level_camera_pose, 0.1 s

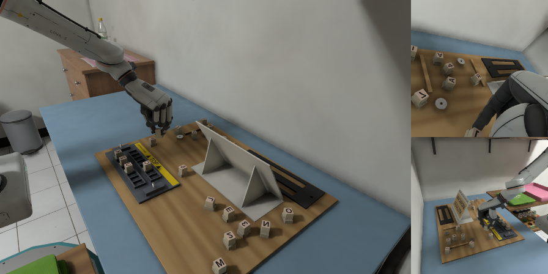R -169 421 798, 0 100 0, 98 0 -21, 5, tips 21 46 176, 23 83 178, 9 62 99, -14 57 88, -30 57 79. Base. Camera 511, 0 49 87, 100 0 0
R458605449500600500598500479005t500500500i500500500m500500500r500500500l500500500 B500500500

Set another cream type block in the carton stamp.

R454604438499600500600501499000t501513496i502488496m500500496r500501496l500501497
